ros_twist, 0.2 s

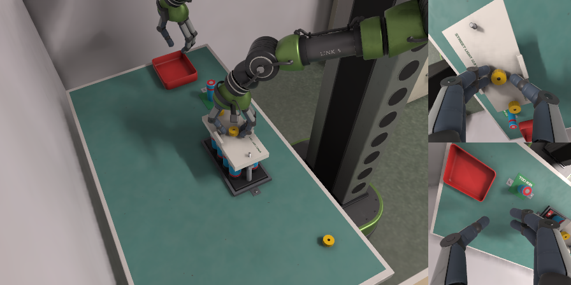R 363 -285 904, 0 0 -100, -58 82 0, 35, tips 0 -26 145, 12 26 146, -12 26 146. L 348 33 832, 0 0 -100, 87 -49 0, 34, tips 0 26 145, 12 -25 147, -12 -25 147. Base. Camera 635 618 1557, -24 -60 -76, -90 43 -6

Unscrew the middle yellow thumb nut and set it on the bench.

right_twist: {linear: {x: 0.000, y: 0.000, z: 0.000}, angular: {x: 0.00, y: 0.00, z: 0.00}}
right_gripper: {position: 0.035}
right_thumb: {thumb_x: 0.000, thumb_y: 0.000, thumb_z: 0.000}
right_index: {index_x: 0.000, index_y: 0.000, index_z: 0.000}
right_middle: {middle_x: 0.000, middle_y: 0.000, middle_z: 0.000}
left_twist: {linear: {x: -0.002, y: -0.004, z: -0.002}, angular: {x: 0.00, y: 0.00, z: 0.04}}
left_gripper: {position: 0.021}
left_thumb: {thumb_x: 0.000, thumb_y: -0.051, thumb_z: 0.000}
left_index: {index_x: 0.000, index_y: 0.027, index_z: 0.000}
left_middle: {middle_x: 0.000, middle_y: 0.052, middle_z: 0.000}
cmd_vel: {linear: {x: 0.000, y: 0.000}, angular: {z: 0.00}}
